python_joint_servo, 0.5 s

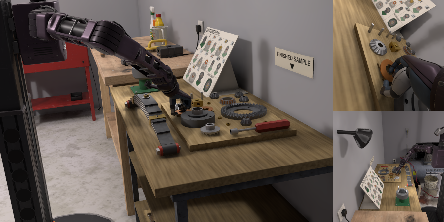R joints 84 54 -122 92 74 -17 13, 515 -218 28, 0 0 -100, 81 59 0, 12, tips 14 22 90, 14 57 92, 5 37 62, -9 34 56, -18 33 50. Torso joints 721. Base. Camera 202 -1639 514, 17 94 -31, 98 -20 -7
arm.servo_j([1.461, 0.942, -2.128, 1.601, 1.296, -0.291, 0.226])
arm.gripper.move(0.012)
arm.move_thumb(0.014, 0.022, 0.090)
arm.move_index(0.014, 0.057, 0.092)
arm.move_middle(0.005, 0.037, 0.062)
arm.move_ring(-0.009, 0.034, 0.056)
arm.move_little(-0.018, 0.033, 0.050)
torso.move(0.721)
base.move(0.000, 0.000, 0.000)

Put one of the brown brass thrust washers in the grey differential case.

arm.servo_j([1.449, 0.935, -2.128, 1.587, 1.296, -0.280, 0.222])
arm.gripper.move(0.006)
arm.move_thumb(0.014, 0.026, 0.090)
arm.move_index(0.014, 0.052, 0.092)
arm.move_middle(0.005, 0.037, 0.063)
arm.move_little(-0.017, 0.033, 0.050)
